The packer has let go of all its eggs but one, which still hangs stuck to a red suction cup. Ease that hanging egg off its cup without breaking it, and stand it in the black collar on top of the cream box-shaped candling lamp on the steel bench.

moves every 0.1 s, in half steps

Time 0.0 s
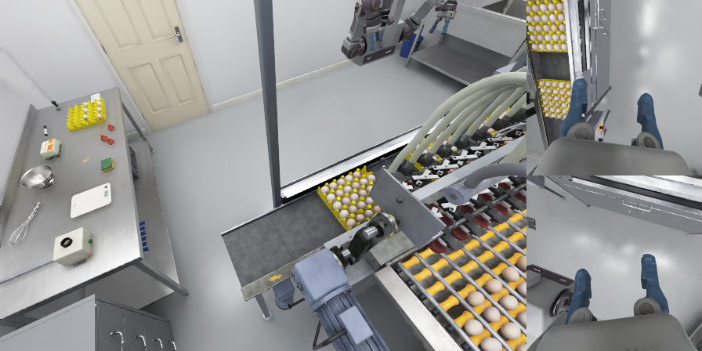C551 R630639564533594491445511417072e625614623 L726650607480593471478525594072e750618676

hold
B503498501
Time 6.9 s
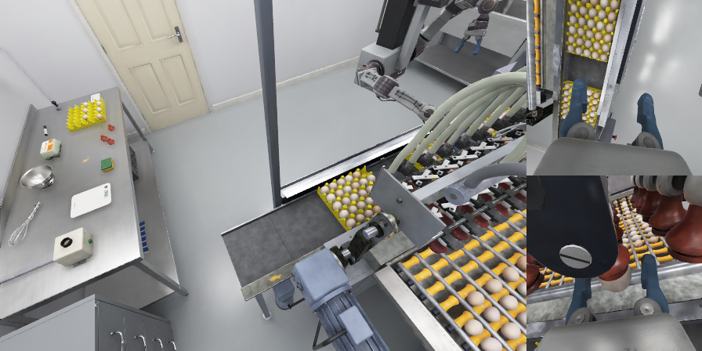C551 R696686413543519412410500457071e627656498 L733650547486593467459525588072e743618618

hold
hold
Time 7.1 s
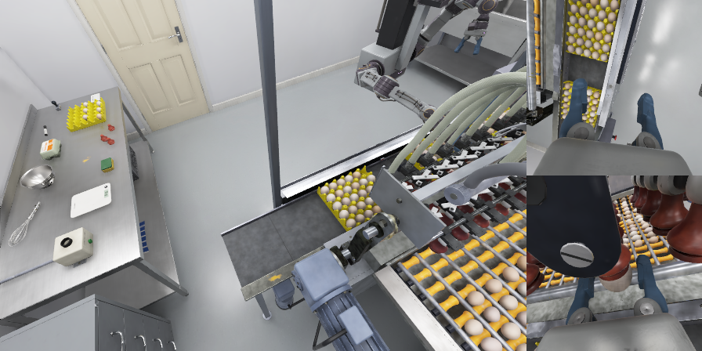C551 R697686413543519411410500457056e627656498 L733650547486593467459525588072e743618618

hold
hold
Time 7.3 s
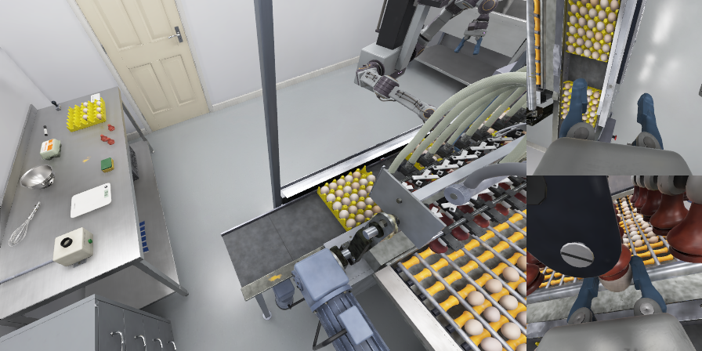C551 R697686413543519411410500457042e627656498 L733650547486593467459525588072e743618618

hold
hold
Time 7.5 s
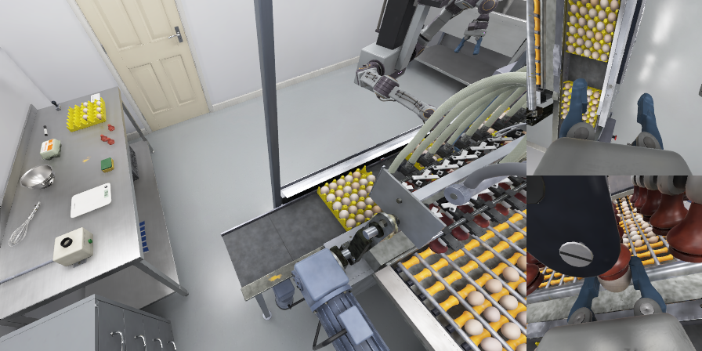C551 R697687413543519411410500457039e627656498 L733650547486593467459525588072e743618618

hold
R500500500500500500496
R500502500
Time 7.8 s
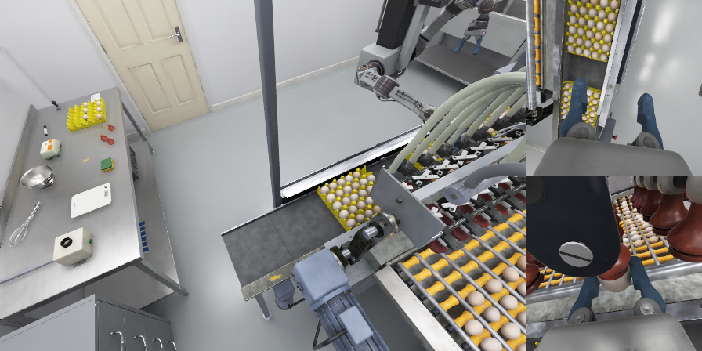C551 R697687413543519411410500457039e627656498 L733650547486593467459525588072e743618618

R500506500
R500516500
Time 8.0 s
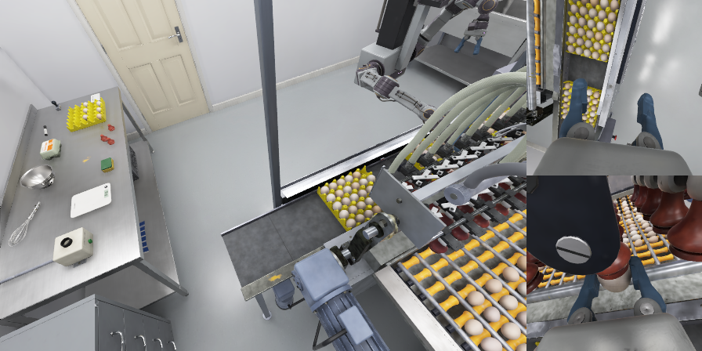C551 R697687413543519412410500457039e627656498 L733650547486593467459525588072e743618618

R500526503
R496536511
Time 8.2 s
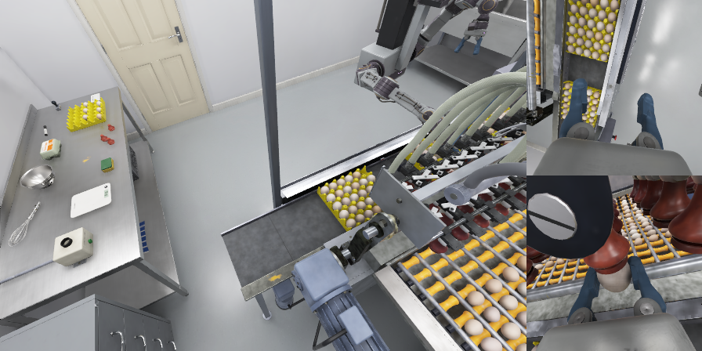C551 R697690413543519411410500457039e628657497 L733650547486593467459525588072e743618618

R489540521
R479534542
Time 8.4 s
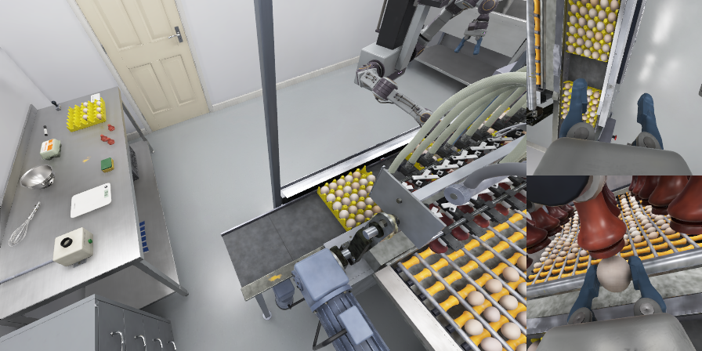C551 R695694415542519411410500457039e626658497 L733650547486593467459525588072e743618618

R470526562501500502500
R462522578507500502500
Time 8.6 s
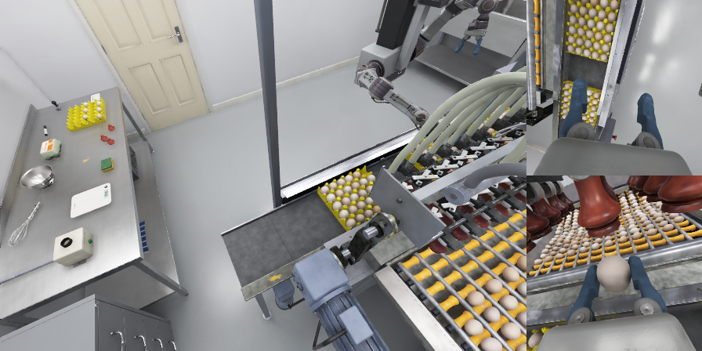C551 R693695420542519411410500457039e622658497 L733650547486593467459525588072e743618618

R456524590513500507500
R454528597521500511500
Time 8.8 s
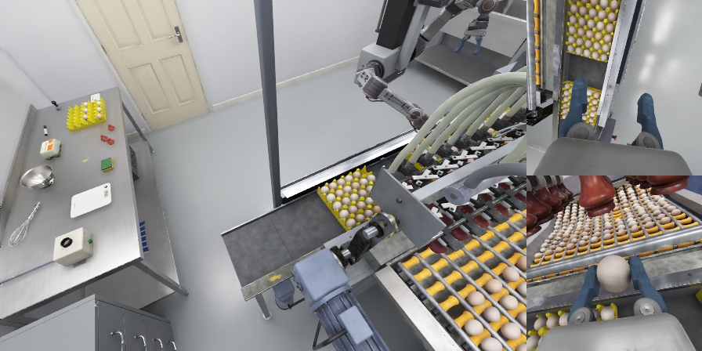C551 R688698430542524412410500457039e615657498 L733650547486593467459525588072e743618618

R454530600528500513500e439484520
R456530593530500512500e452484520
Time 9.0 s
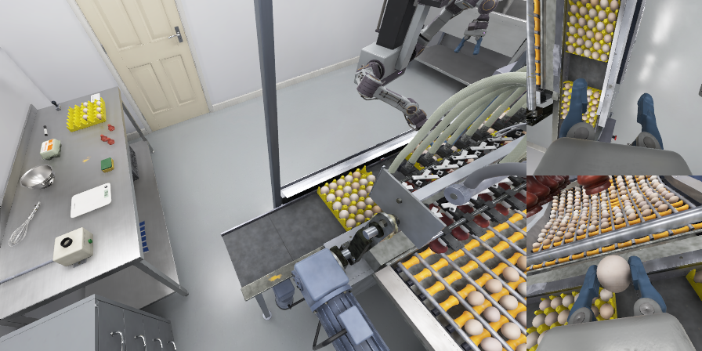C551 R684701439541533415410500457039e609655500 L733650547486593467459525588072e743618619

R460530585528500513500e464490516
R464526574525500513500e474492513
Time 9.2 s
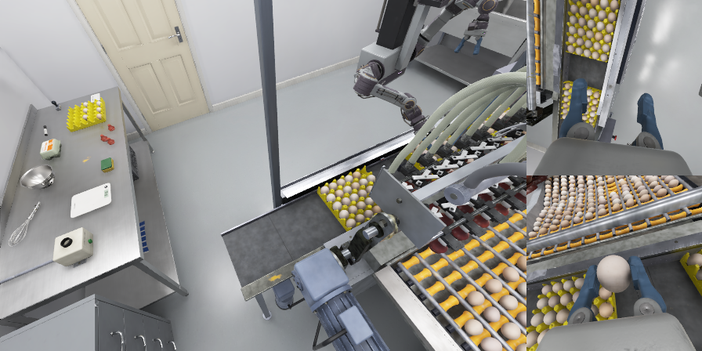C551 R681703447540542418410500456039e605654502 L733650547486593467459525588072e743618619

R470522562521502511500
R475518550517502509500
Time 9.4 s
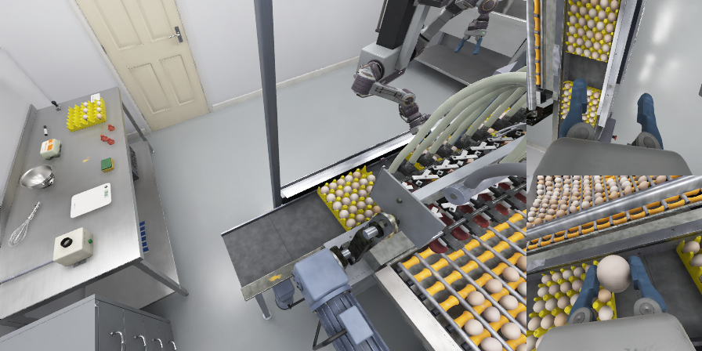C551 R678705452538548421410500456039e603654503 L733650547486593467459525588072e743618619

R481514538513502507500
R487508523509500505500
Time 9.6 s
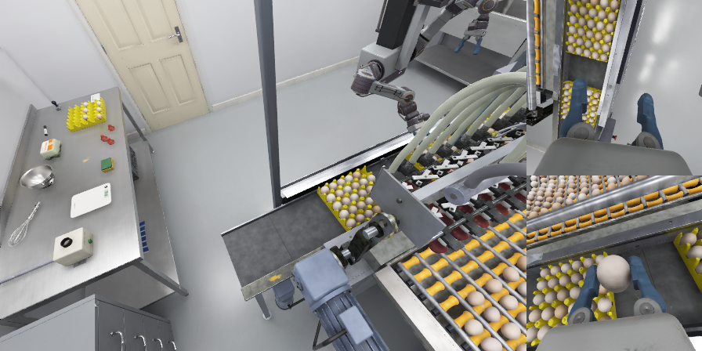C551 R676706455537551423410500457039e602653503 L733650547486593467459525588072e743618619

hold
hold
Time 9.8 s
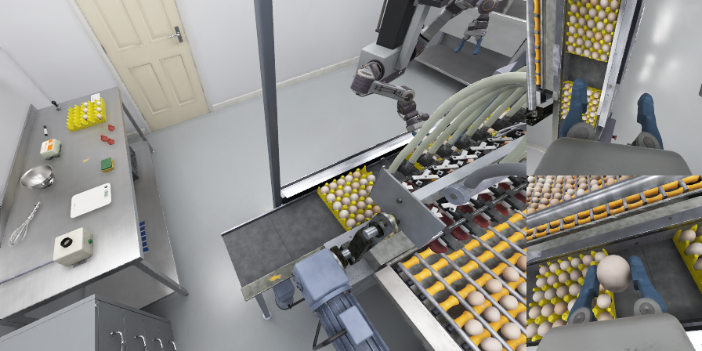C551 R676707456537553424410500457039e602653504 L733650547486593467459525588072e743618619

hold
hold
B498495495
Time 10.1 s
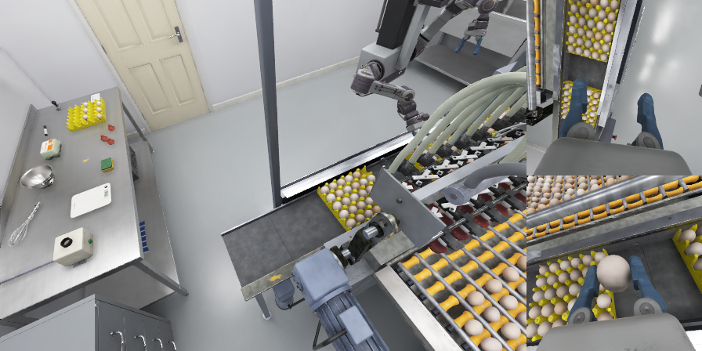C551 R676707456537553424410500457039e602653504 L733650547486593467459525588072e743618619

B494486486
B490475476
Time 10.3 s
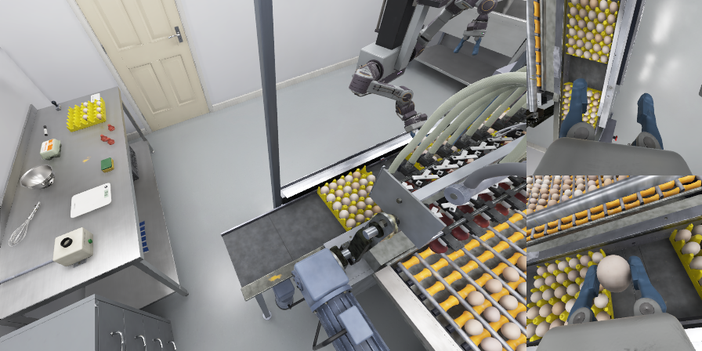C551 R671707455535553423409500458039e598653504 L730650545486593467461525589072e740618616

B486465466
B482457458
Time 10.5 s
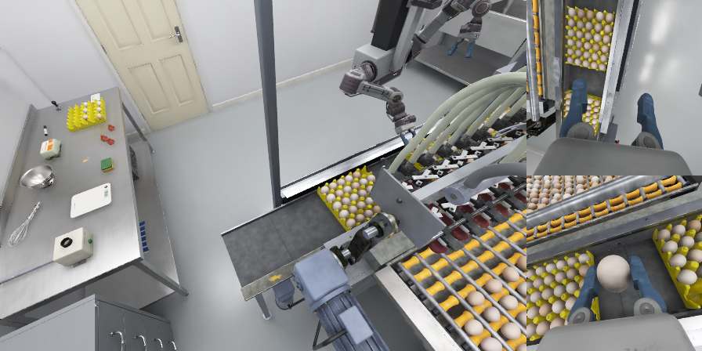C551 R661707454533553422408500461039e585653505 L723650541484593468464525590072e733618610

B479451452
B477446446
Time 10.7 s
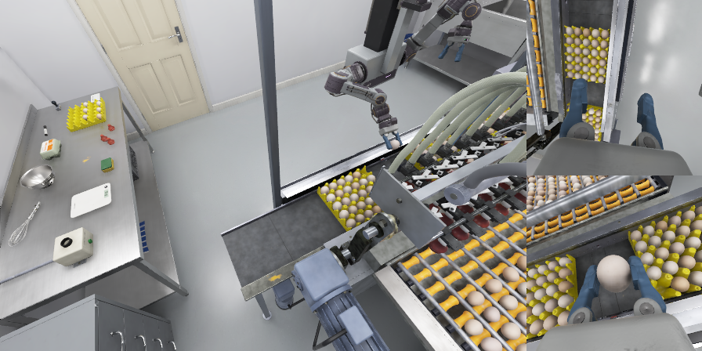C551 R634707451526553419405500470039e567653509 L704650533482593470472525593072e723618602

B475442442
B474440440
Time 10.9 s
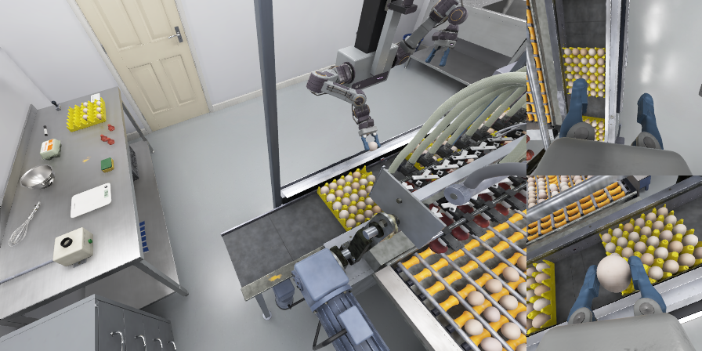C551 R607707451518553417402500478039e546653514 L684650526479593471480525595072e709618594

B474440440
R501500502 B474442442
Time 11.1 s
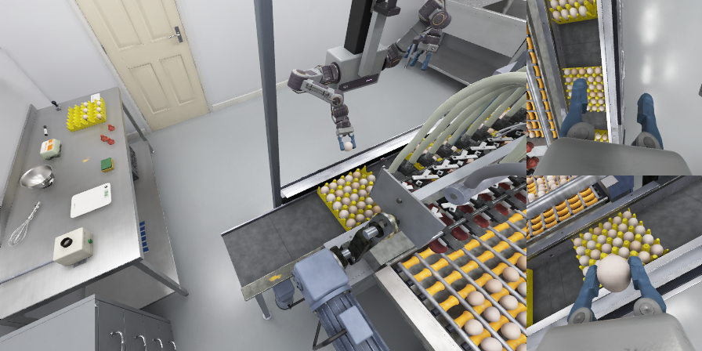C551 R579707453511553416401500487039e524653522 L662650521476593473489525596072e694618586

B476445445
B478449450
